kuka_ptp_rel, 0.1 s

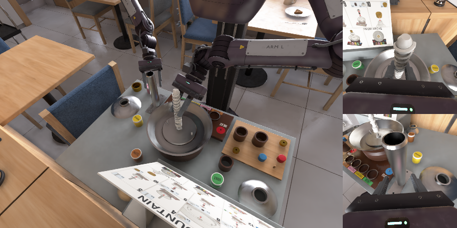R joints 52 85 -128 125 28 -9 -132, 321 -222 870, 62 45 -64, 59 -81 0, 62. L joints 66 34 -99 118 -32 -71 -58, 474 7 965, 75 -15 -65, -20 -98 0, 25. Torso joints 810. Base. Camera 802 230 1455, -49 -37 -79, -52 85 -8

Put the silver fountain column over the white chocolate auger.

R: PTP_REL {A1 -0.51, A2 -1.78, A3 1.53, A4 -1.04, A5 -0.57, A6 -1.06, A7 0.90}
L: PTP_REL {A1 1.02, A2 -0.48, A3 -2.12, A4 -0.60, A5 1.85, A6 0.34, A7 -0.06}
L: GRIP(13.7)
